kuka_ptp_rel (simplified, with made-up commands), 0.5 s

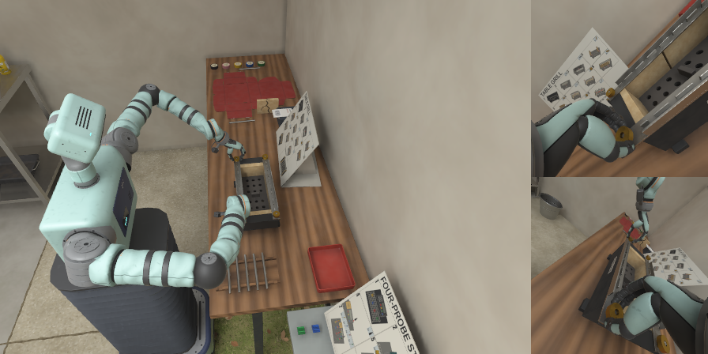R joints 84 31 -86 91 95 -45 15, 444 69 995, 0 -2 -100, 26 96 -2, 20, tips 14 23 104, 20 55 105, 6 56 105. L joints 40 92 -57 114 65 -53 74, 445 406 996, -1 1 -100, -99 -12 1, 20, tips 14 -23 104, 19 -55 105, 6 -56 105. Torso joints 342. Base. Camera 427 -725 2026, 9 69 -72, 99 -13 0

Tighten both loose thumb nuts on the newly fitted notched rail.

R: PTP_REL {A1 -0.28, A2 -5.19, A3 0.93, A4 8.77, A5 -25.43, A6 -32.74, A7 79.70}
R: GRIP(5.1)
R: SET_thumb({thumb_x 0.1, thumb_y -2.3, thumb_z 1.0})
R: SET_index({index_x -0.1, index_y 1.1, index_z 0.0})
L: PTP_REL {A1 -0.28, A2 -2.40, A3 2.34, A4 -16.96, A5 60.01, A6 3.68, A7 -96.72}
L: GRIP(5.0)
L: SET_thumb({thumb_x -0.6, thumb_y 0.9, thumb_z -0.1})
SET_torso({t1 -0.9})
